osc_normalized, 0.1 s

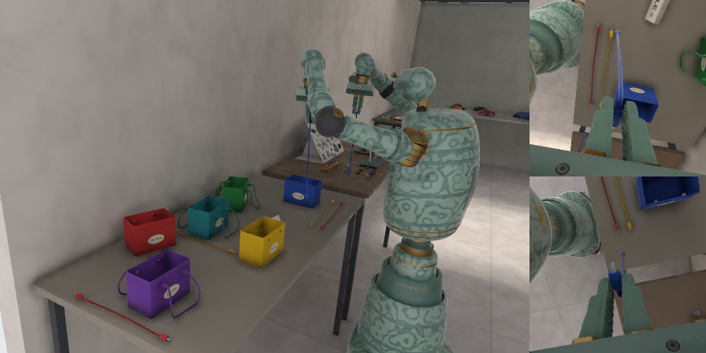R 365 -141 431, 0 15 -99, 100 0 0, 11. L 428 237 432, -1 -16 -99, 100 -1 -1, 11. Base. Camera -103 1630 688, 43 -85 -31, -88 -47 6

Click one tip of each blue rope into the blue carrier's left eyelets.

[0.000, 0.000, 0.000, 0.000, 0.000, 0.000, 0.99, 0.000, 0.000, 0.000, 0.000, 0.000, 0.000, 1.00, 0.000, 0.000, 0.000]
